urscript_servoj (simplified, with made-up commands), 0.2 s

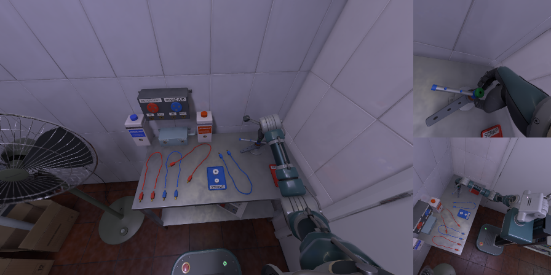R joints 29 25 -7 85 4 -82 36, 626 -346 103, 0 0 -100, 82 -58 0, 29, tips 16 25 124, 24 69 125, 6 68 126, -10 40 66, -21 39 60. Torso joints 592. Base. Camera 132 -10 679, 67 -5 -74, -8 -100 0
servoj([0.5038, 0.4419, -0.1167, 1.4878, 0.0763, -1.4340, 0.6352])
rq_move(178)
set_thumb([0.016, 0.025, 0.124])
set_index([0.024, 0.069, 0.125])
set_middle([0.006, 0.068, 0.126])
set_ring([-0.010, 0.040, 0.066])
set_little([-0.021, 0.039, 0.060])
set_torso([0.592])
set_base([0.000, 0.000, 0.0000])

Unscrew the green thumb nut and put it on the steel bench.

servoj([0.5021, 0.4458, -0.1155, 1.4894, 0.0896, -1.4284, 0.6193])
rq_move(201)
set_thumb([0.015, 0.029, 0.125])
set_index([0.024, 0.064, 0.125])
set_middle([0.006, 0.062, 0.126])
set_base([0.000, 0.000, -0.0001])
